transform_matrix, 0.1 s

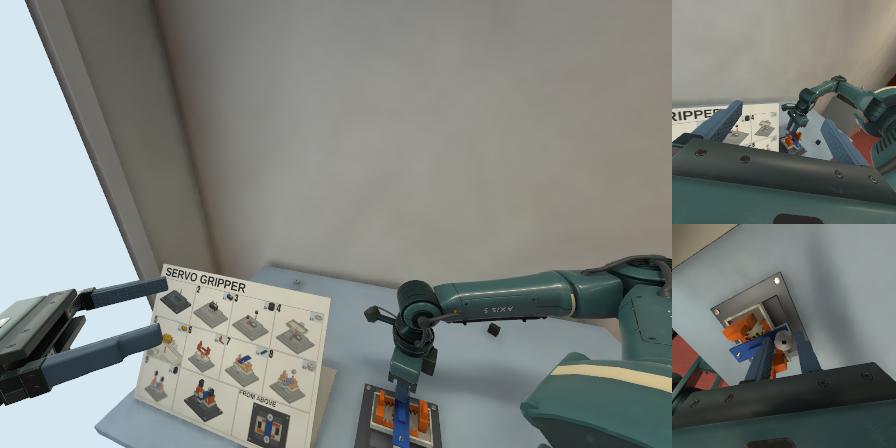R 302 -303 885, 0 0 -100, 55 -84 0, 31. L 400 49 1164, 9 -99 -7, -99 -9 12, 110. Base. Camera 111 -44 1360, 81 -44 -39, -48 -88 0
right matrix: 0.837 0.547 -0.002 0.302 0.547 -0.837 -0.003 -0.303 -0.003 0.001 -1.000 0.885; gripper: 0.031
left matrix: 0.125 -0.988 0.085 0.400 -0.059 -0.093 -0.994 0.049 0.990 0.119 -0.070 1.164; gripper: 0.110
base: 0.000 0.000 0.000

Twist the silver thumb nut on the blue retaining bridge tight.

right matrix: 0.505 0.863 -0.009 0.302 0.863 -0.505 -0.001 -0.304 -0.005 -0.007 -1.000 0.885
